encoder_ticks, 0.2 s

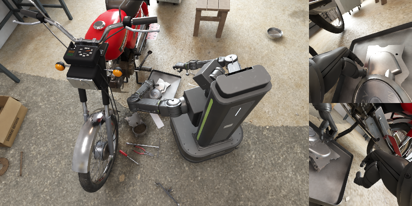R joints 72 29 -102 86 27 -18 54, 583 10 132, 24 24 -94, 65 68 34, 8, tips 14 25 90, 15 54 92, 5 36 63, -8 34 56, -18 33 50. L joints 58 54 -92 88 52 -24 49, 542 233 52, -4 -25 -97, -99 16 0, 4, tips 12 -27 105, 13 -51 106, 5 -36 61, -8 -34 54, -17 -32 48. Torso joints 15. Base. Camera -435 403 1551, 47 -7 -88, -28 -96 -7
2863,2373,887,3025,2355,1841,2664,8,14,25,90,15,54,92,5,36,63,-8,34,56,-18,33,50,2708,2665,1000,3049,2641,1778,2605,4,12,-27,105,13,-51,106,5,-36,61,-8,-34,54,-17,-32,48,15,0,0,2048

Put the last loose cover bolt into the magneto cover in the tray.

2863,2373,887,3025,2355,1842,2664,8,14,25,90,15,54,92,5,36,63,-8,34,55,-18,33,50,2709,2666,1000,3051,2642,1777,2605,4,12,-27,105,13,-50,106,5,-37,62,-8,-34,55,-17,-32,48,15,0,0,2048
